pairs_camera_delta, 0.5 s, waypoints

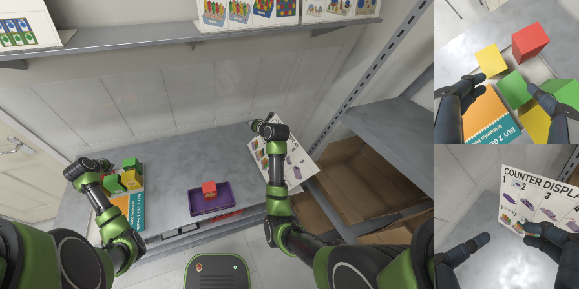R 235 -72 830, 31 4 95, 80 53 -28, 48, tips 0 -33 130, 12 32 131, -12 33 131. L -591 168 815, -44 52 73, 39 -63 67, 69, tips 0 43 145, 12 -43 147, -12 -42 147. Base. Head 0 50. Camera 1748, 0 -64 -77

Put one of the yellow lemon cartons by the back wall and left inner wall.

R: position x=-1 y=+0 z=+0 thumb thumb_x=+0 thumb_y=-1 thumb_z=+0 index index_x=+0 index_y=+0 index_z=+0 middle middle_x=+0 middle_y=+0 middle_z=+0 | L: position x=-65 y=+22 z=-5 rotation rx=+3.9 ry=-0.6 rz=-40.7 grip=+1 thumb thumb_x=+0 thumb_y=+0 thumb_z=+0 index index_x=+0 index_y=+0 index_z=+0 middle middle_x=+0 middle_y=+0 middle_z=+0 | base forward=+0 left=+0 turn_left=+0.0
